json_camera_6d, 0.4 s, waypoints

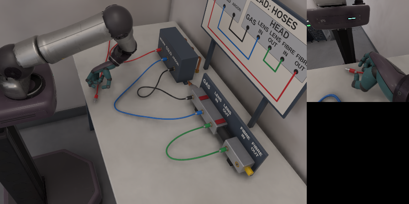R -246 -56 1162, -11 98 15, -99 -11 -2, 15, tips 17 26 106, 17 68 108, 6 44 74, -10 40 66, -22 40 60. Base. Camera 874, 9 -67 -74
{"arm": {"position": [-0.246, -0.056, 1.162], "rotation": [0.000, 0.152, -0.988, -0.994, -0.109, -0.017], "gripper": 0.015, "thumb": [0.017, 0.026, 0.106], "index": [0.017, 0.068, 0.108], "middle": [0.006, 0.044, 0.074], "ring": [-0.010, 0.040, 0.066], "little": [-0.022, 0.040, 0.060]}, "base": [0.000, 0.000, 0.000]}

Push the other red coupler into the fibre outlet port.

{"arm": {"position": [-0.256, -0.026, 1.165], "rotation": [-0.017, 0.320, -0.947, -0.994, -0.111, -0.019], "gripper": 0.015, "thumb": [0.018, 0.026, 0.107], "index": [0.017, 0.068, 0.108], "middle": [0.006, 0.044, 0.074], "ring": [-0.010, 0.040, 0.066], "little": [-0.021, 0.040, 0.060]}, "base": [0.000, 0.000, 0.000]}
